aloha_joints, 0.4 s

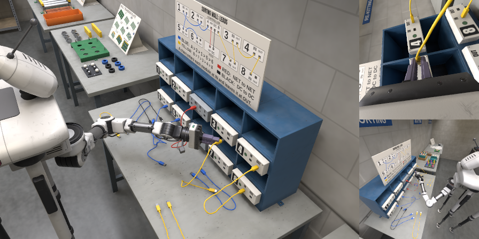R joints -56 68 83 119 -38 -20 -124, 813 -192 264, 67 -74 -1, 0 1 -100, 11. Torso joints 605. Base. Camera 176 -976 1173, 39 68 -62, 87 -50 0
[-0.971, 1.189, 1.449, 2.076, -0.663, -0.353, -2.160, 0.10, 0.605, 0.000, 0.000, 0.000]

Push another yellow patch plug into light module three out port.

[-0.954, 1.189, 1.452, 2.052, -0.636, -0.333, -2.177, 0.00, 0.606, 0.000, 0.000, 0.000]
